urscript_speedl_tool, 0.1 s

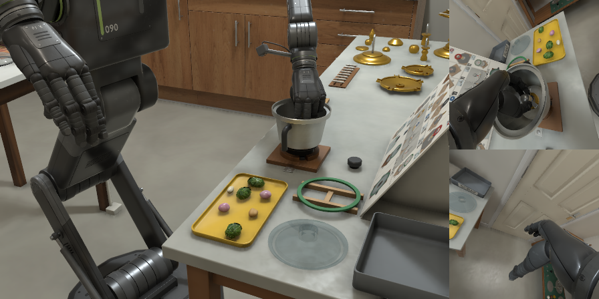R -219 264 615, 0 100 0, 76 0 -65, 96, tips 15 -12 123, 21 106 124, 4 106 125, -13 107 122, -28 104 102. L 173 496 1092, 0 100 0, -3 0 100, 16, tips 16 -32 124, 24 -62 125, 6 -65 125, -10 -41 57, -21 -41 52. Base. Camera 584, -1 46 89, 100 3 0

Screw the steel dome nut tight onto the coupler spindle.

speedl(in_tool([0.000, 0.000, 0.000, 0.00, 0.00, 0.00]), a=5) # right
rq_move(0) # right
set_thumb([0.000, 0.000, 0.000]) # right
set_index([0.000, 0.000, 0.000]) # right
set_middle([0.000, 0.000, 0.000]) # right
set_ring([0.000, 0.000, 0.000]) # right
set_little([0.000, 0.000, 0.000]) # right
speedl(in_tool([0.000, 0.000, 0.000, 0.01, 0.00, 0.83]), a=5) # left
rq_move(251) # left
set_thumb([0.000, 0.000, 0.000]) # left
set_index([0.000, 0.000, 0.000]) # left
set_middle([0.000, 0.000, 0.000]) # left
set_ring([-0.009, -0.012, -0.012]) # left
set_little([0.000, 0.000, 0.000]) # left
set_base([0.000, 0.000, 0.00])
